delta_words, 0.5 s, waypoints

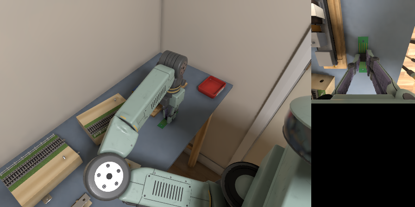R 56 616 500, 0 100 0, 79 0 -62, 15. Base. Camera 636, 1 74 67, 100 -1 0

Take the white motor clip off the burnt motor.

R up 6 tipaway 0 open 7 B500501501
